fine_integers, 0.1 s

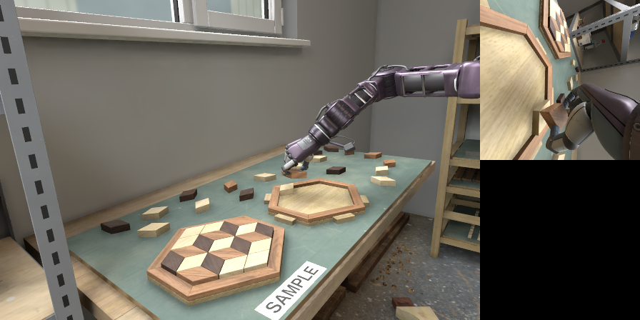R 555 -201 79, 33 -37 -87, 75 66 0, 21, tips 13 16 91, 14 61 92, 5 37 53, -8 34 48, -18 34 44. Base. Camera 536 667 359, 18 -95 -26, -98 -18 -5
55531,-20079,7872,10883,24142,-2882,2073,1340,1585,9085,1369,6110,9171,511,3726,5342,-827,3390,4832,-1796,3357,4373,0,0,0

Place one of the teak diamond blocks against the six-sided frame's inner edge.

53837,-13745,7788,9389,24764,-2437,555,1361,2223,8933,1488,5321,8891,512,3734,5344,-832,3402,4810,-1768,3360,4370,-9,-1,-1
